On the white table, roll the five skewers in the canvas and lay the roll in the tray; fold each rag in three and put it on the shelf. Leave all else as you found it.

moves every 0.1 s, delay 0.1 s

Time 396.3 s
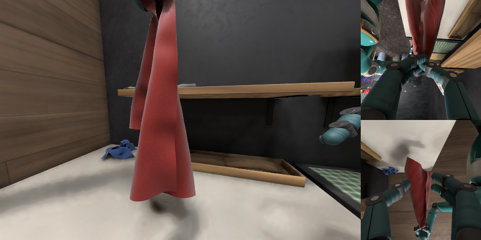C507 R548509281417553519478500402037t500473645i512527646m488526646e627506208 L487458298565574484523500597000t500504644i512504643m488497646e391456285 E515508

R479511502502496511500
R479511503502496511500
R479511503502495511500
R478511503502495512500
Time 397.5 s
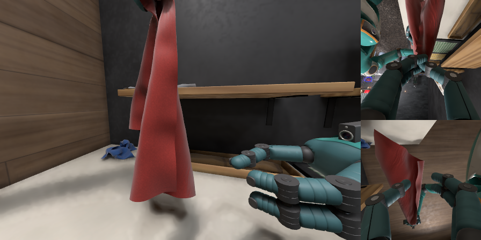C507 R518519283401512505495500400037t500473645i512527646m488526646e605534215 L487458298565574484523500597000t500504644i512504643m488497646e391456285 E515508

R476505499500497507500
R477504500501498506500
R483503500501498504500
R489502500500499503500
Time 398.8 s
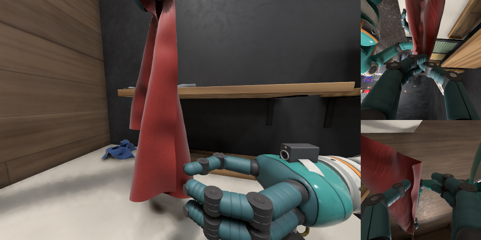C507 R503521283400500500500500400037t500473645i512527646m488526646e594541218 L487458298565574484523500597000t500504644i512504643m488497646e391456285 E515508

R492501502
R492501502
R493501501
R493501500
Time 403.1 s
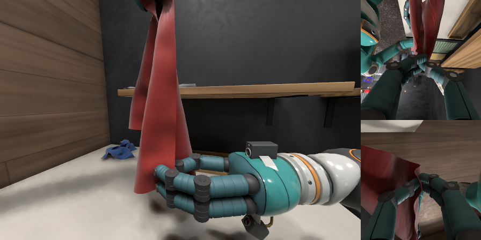C507 R495521285400500500500500400000t500490646i512504647m488506648e590541223 L487458298565574484523500597000t500504644i512504643m488497646e391456285 E515508

R508497499500501496500 L493504500500500501500
R513495497500503492500 L487506500e489499491
R517494496499503489500 L483509499501501502500
R518493496499503487500 L481510499
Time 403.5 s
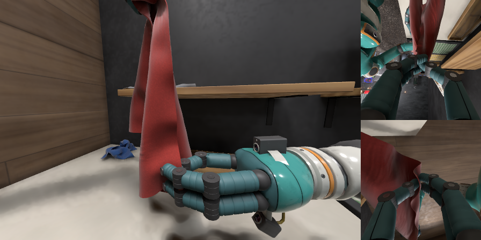C507 R501520284401511503497500400000t500490646i512504647m488506648e597536223 L482461298564576484524500597000t500504644i512504643m488497646e386456281 E515508

R518493496499504487500 L481511500500500502500
R516492496499504488500 L482512499500500503500
R514491495499503488500 L484513497501500503500
R513490495499503488500 L486515497501500502500
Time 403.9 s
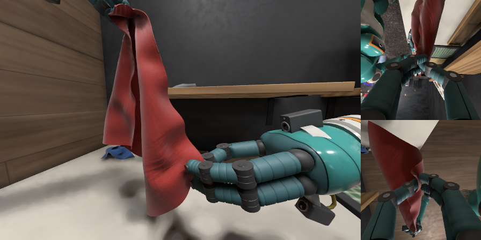C507 R508517283405530508491500400000t500490646i512504647m488506648e608526224 L474466297561578485524500597000t500504644i512504643m488497646e380457276 E515508

R512489495498503488500 L486516497501500503500
R511489495498503488500 L486516497
R511489495499503488500e515470508 L486516497501500503500
R510489495499503488500 L487517497501500503500
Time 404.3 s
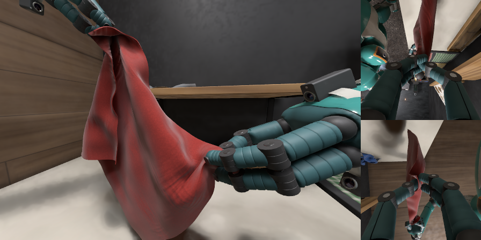C507 R513513281412546512487500401000t500490646i512504647m488506648e615514227 L468472296559580486524500597000t500504644i512504643m488497646e375458269 E515508

R509489495498503488500 L489517497500500503500
R507488496497502489500 L490519496500500503500
R506487496498502489500 L491520496501500503500e493495487
R505487496498502489500 L492520496501500504500e493495488
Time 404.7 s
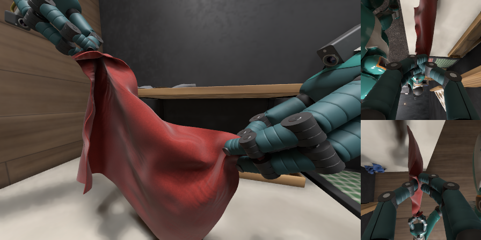C507 R517508279422561514483500401000t500490646i512504647m488506648e618503232 L463481294555582486524500597000t500504644i512504643m488497646e371457263 E515508

R505487496498503489500 L493520496501501504500
R503486496497503489500 L494519497501500503500
R502486497497502489500 L494520496501500502500
R501487497498502490500 L495521495501500502500
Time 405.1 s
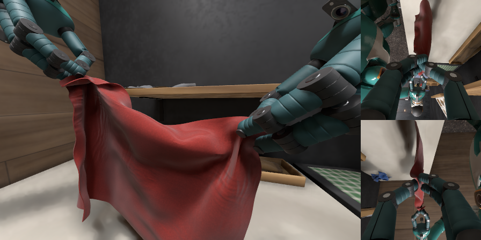C507 R519502277436575514478500402000t500490646i512504647m488506648e618491239 L460490292551585488524500597000t500504644i512504643m488497647e369455259 E515508

R501487496498502490500 L497520495500500502500
R500490497498501492500 L498515497500500502500
R500493499498501495500 L498510498
L499505499
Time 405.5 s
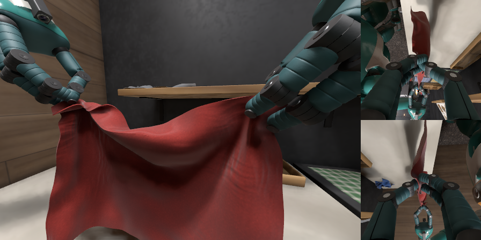C507 R520498276445583513476500403000t500490646i512504647m488506648e615482245 L459497291548587488524500597000t500504644i512504643m488497647e368455257 E515508

R500499499
hold
hold
hold
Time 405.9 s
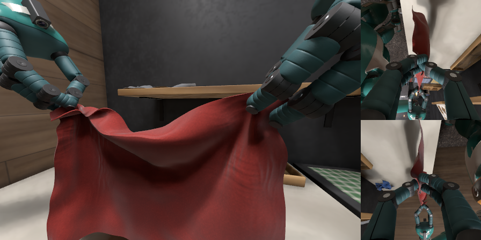C507 R520497276446583513476500403000t500491646i512504647m488506648e615482245 L459497290548587488524500597000t500504644i512504643m488497647e368455257 E515508

hold
E500501
E497515
E490540
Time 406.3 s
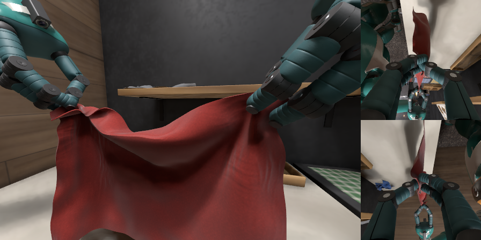C507 R520497276446583513476500403000t500491646i512504647m488506648e615482245 L459497290548587488524500597000t500504644i512504643m488497647e368455257 E515508

E484565
E481575
E485562
hold
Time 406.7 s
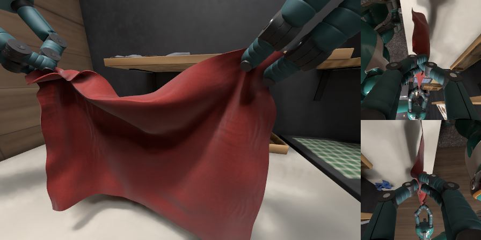C519 R517496278445583512479500402000t500491646i512504647m488506648e613481250 L455496291549587490520500598000t500504644i512504643m488497647e366454254 E511525

hold
hold
hold
hold
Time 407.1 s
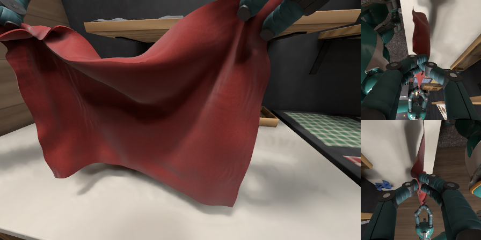C528 R518491280445583510483500402000t500491646i512504647m488506648e615476256 L456491291549587491517500599000t500504644i512504643m488497647e368449251 E510528

hold
hold
hold
hold
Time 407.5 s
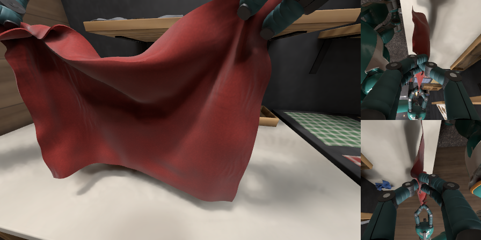C528 R518491280445583509483500401000t500491646i512504647m488506648e615476256 L456491291549587491517500599000t500504644i512504643m488497647e368449251 E510528

hold
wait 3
R500504500500500499500 L500505500
R501510501500500498500 L500510501500500501500
R501517501500500497500 L499517501501500502500
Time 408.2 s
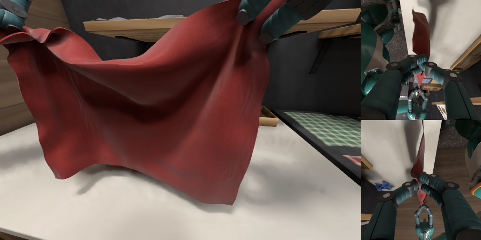C528 R518493280446584509483500401000t500491646i512504647m488506648e615476256 L456493291549587491517500599000t500504644i512504643m488497647e368450252 E510528

R501523502499500496500 L499523503501500502500
R502525505499500495500 L500525505501500503500
R502524509500501495500 L501524509501499503500
R502522512501502495500 L502522512502498503500
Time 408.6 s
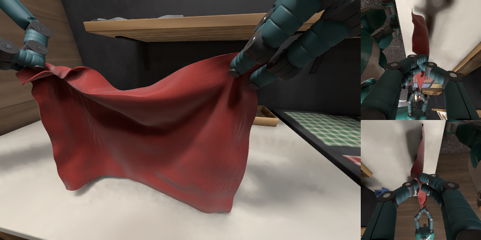C528 R519505283453588509482501402000t500491646i512504647m488506648e614480257 L456505294545589493516499599000t500504644i512504643m488497647e368454255 E510528

R503521514501503496500 L503521514502497504500
R503521516501503496500 L503521515503497504500
R503520516501503496500 L503520516503498504500
R503520516501503496500 L503520516502497504500e507511514
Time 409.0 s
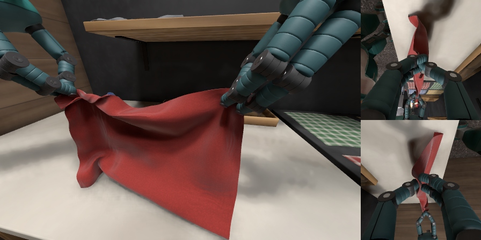C528 R520514290459590512478503403000t500491646i512504647m488506648e612483258 L457514301540592498512497599000t500504644i512504643m488497647e370461261 E510528

R502520517501503496500 L503520516502497503500
R502519518501504496500 L503519517503497503500
R503519518501504496500 L503520518502496503500
R503517518501504497500 L503517519502495503500
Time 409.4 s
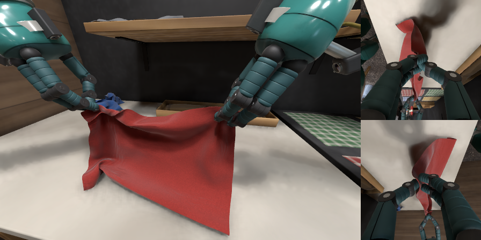C528 R521522297464592515474505404000t500491646i512504647m488506648e609486259 L459522308536593502508494600000t500503643i512504643m488497647e374467267 E510528

R503517518501504497500 L503517519502495503500
R503518519501505497500 L504518518502496503500
R503518519501505497500 L504518518502496503500t500480488
R503517519501504496500 L503517519502495503500
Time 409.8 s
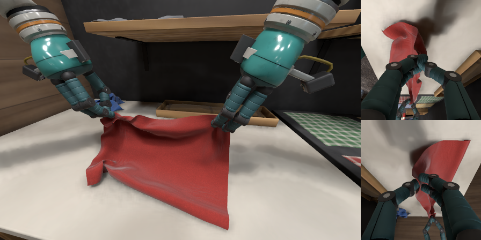C528 R523530305469593518467508406000t500491646i512504647m488506648e606489261 L460530316531595507501492600000t500503643i512504644m488497647e378473272 E510528

R503517519501504496500 L503517519502495503500
R503517520501505497500 L504517519503495503500
R503517520501507497500 L504517520503494503500
R503516519501507497500 L504517520502494502500
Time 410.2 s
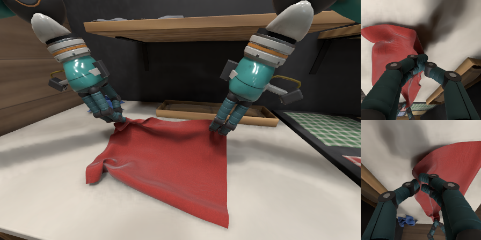C528 R524538314476595521461510409000t500491646i512504647m488506648e602491263 L462538325526596513493489599000t500503643i512504644m488497647e383478277 E510528

R503516520501507497500 L503517520502493502500
R503516520501507497500 L503516519503493502500
R503516520502507497500 L504516520503493502500
R503517519502507498500 L504517519502493502500
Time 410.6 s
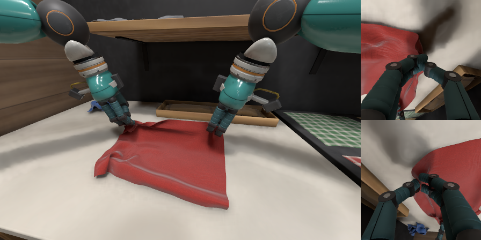C528 R526545323483595525452514413000t500491646i512504647m488504647e597493265 L463545334522596518483485597000t500503643i512504644m488497647e389483281 E510528

R503517518502508499500 L504516518502492502500
R503513514501507499500 L503512514502493501500
R501508509501504499500 L501508509502496500500
R500503505 L500504505
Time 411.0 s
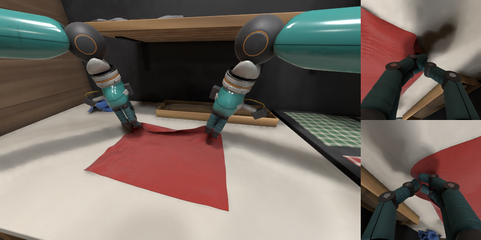C528 R527551330487595528444516419000t500491646i512504647m488504647e593495267 L464551340518596523474482595000t500502643i512504644m488497647e393487283 E510528

hold
hold
hold
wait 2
L500500500500499500500t500483490i500511494m500518490
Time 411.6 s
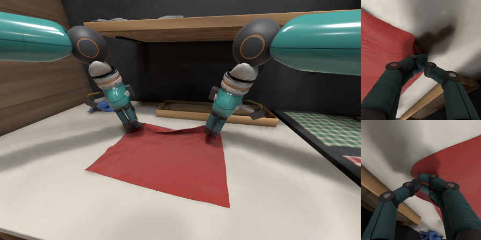C528 R527551330487595528444516419000t500491646i512504647m488504647e593495267 L464551341518596523474482595000t500502643i512504644m488497647e393487284 E510528

Lt500496496i500498499m500505495
Lt500514501i500483502m500488499
Lt500518502i500477502m500479500
Lt500523504m500477501
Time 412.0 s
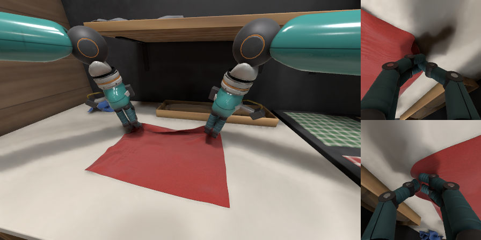C528 R527551330487595528444516419000t500491646i512504647m488504647e593495267 L464551341518596523474482595012t500515644i512488645m488484646e393487284 E510528

Lt500516502i500483502m500486500
Lt500508501m500494500
Lm500499500
hold
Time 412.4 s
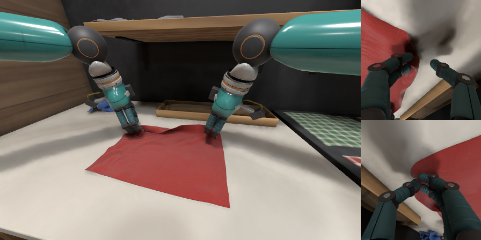C528 R527551330487595528444516419000t500491646i512504647m488504647e593495267 L464551341518596523474482595034t500526646i512476647m488474647e393487284 E510528

L499500500
hold
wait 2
L499500500
hold
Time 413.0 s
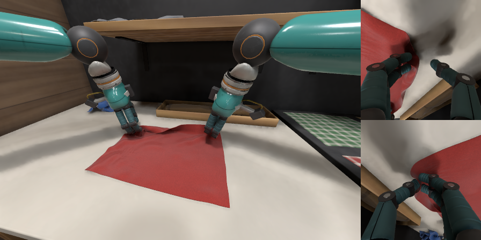C528 R527551330487595528444516419000t500491646i512504647m488504647e593495267 L464551341518596523474482595034t500526646i512476647m488475647e393487283 E510528

hold
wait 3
L499497500
L500494500499500500500
L501490499498500500500
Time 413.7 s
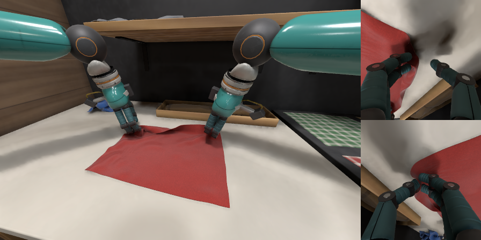C528 R527551330487595528444516419000t500491646i512504647m488504647e593495267 L464549340518596522474483595034t500526646i512476647m488475647e393486283 E510528

L502487497497500501500
L505487493497496501500
L510488488496492500500
L515490485494489499500
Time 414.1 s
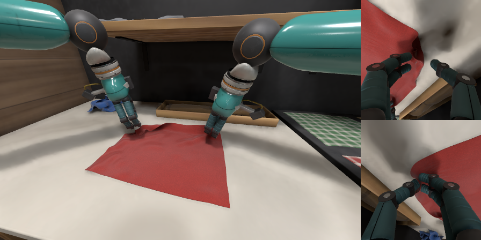C528 R527551330487595528444516419000t500491646i512504647m488504647e593495267 L467544336516597518466488593034t500526646i512476647m488475647e394484285 E510528

L518491482494487499500
L519491480494486500500e511497508
L519491480494485500500e512496508
L519492479494485500500
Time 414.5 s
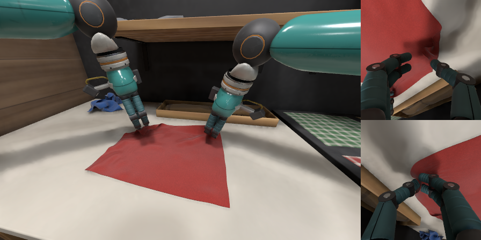C528 R527551330487595528444517419000t500491646i512504647m488504647e593495267 L475540328513598513446496584034t500526646i512476647m488475647e399483288 E510528

L520494479494486500500
L523497478494486500500
L525499477495486500500
L527501475496486501500
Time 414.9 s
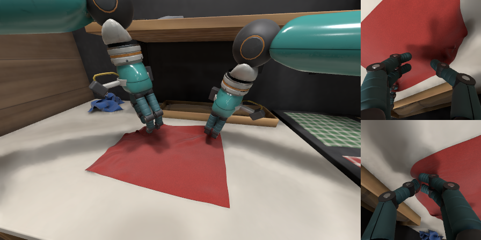C528 R527551330487595528444516419000t500491646i512504647m488504647e593496267 L484539319511599508431502573034t500526646i512476647m488475647e406485292 E510528

L528504474496486502500
L529505475497486502500
L529505475497486502500
L529505474496486502500
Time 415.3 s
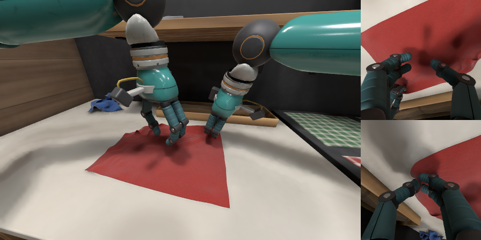C528 R527551330487595528444516419000t500491646i512504647m488504647e593495267 L496541307506600505418502557034t500526646i512476647m488475647e418489295 E510528

L528505475496486502500
L527505476497486502500
L526505477497486502500
L521507481498489501500
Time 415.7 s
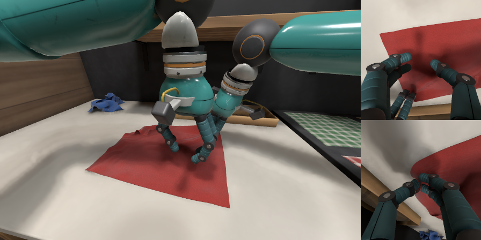C528 R527551330487595528444516419000t500491646i512504647m488504647e593495267 L509543295502600500407501536034t500526646i512476647m488475647e432493297 E510528

L517508484499493500500
L512509487499495500500
L510510490499495500500
L510510491500496499500
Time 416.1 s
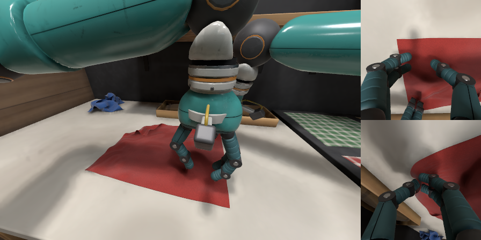C528 R527551330487595528444516419000t500491646i512504647m488504647e593495267 L514547291501600500404501529034t500526646i512476647m488475647e439497296 E510528

L509510491500496499500
L507507493500497500500
L505505496500498500500
L502502498
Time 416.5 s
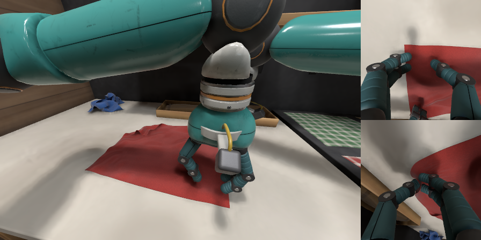C528 R527551330487595528444516419000t500491646i512504647m488504647e593495267 L517550287502600500403502524034t500526646i512476647m488475647e442499295 E510528

L500501499
hold
hold
L500502500
L500504500
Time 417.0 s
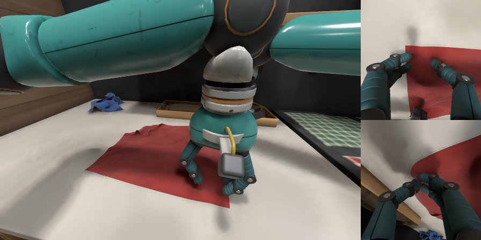C528 R527551330487595528444516419000t500491646i512504647m488504647e593495267 L517551287502600500403502524034t500526646i512476647m488475647e442500295 E510528

L500508499
L499510499
L499509499
L500507500
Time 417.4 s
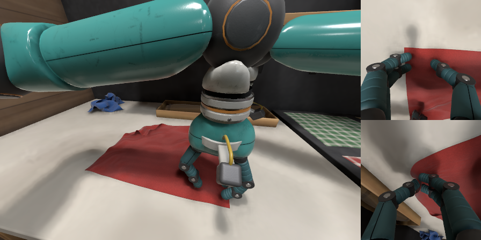C528 R527551330487595528444516419000t500491646i512504647m488504647e593495267 L517554287502600500403502524034t500526646i512476647m488475647e441502294 E510528

L500506500
L500505500
L500504500
R500501500 L500505500m500501500
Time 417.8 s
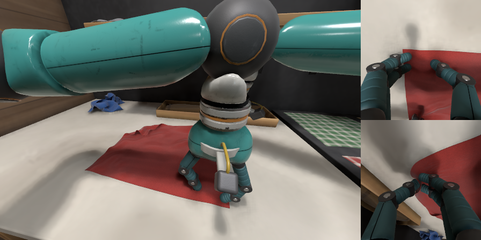C528 R527551330487595528444517419000t500491646i512504647m488504647e593495267 L517555287502600500403502524034t500526645i512476647m488475647e441502294 E510528

hold
Li500499500
hold
Lt500499500
Lt500496500i500503500m500504500
Li500504500m500505500
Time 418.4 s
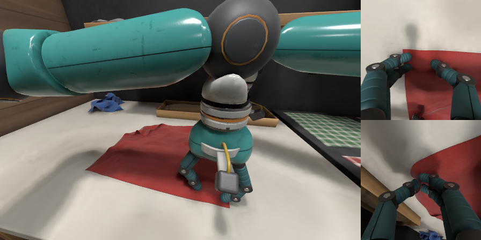C528 R527551330487595528444516419000t500491646i512504647m488504647e593496267 L517555287502600500403502524034t500526645i512476646m488475647e442502294 E510528

hold
Lt500495500i500504500m500505500
Li500504500m500505500
Lt500495500i500504500
